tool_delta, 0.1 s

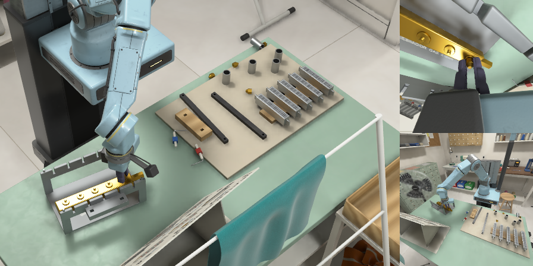R -154 1320 1003, 0 100 0, 31 0 95, 12. Camera 1369, 2 75 66, 100 -3 0

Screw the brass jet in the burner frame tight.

R505499499500500556488
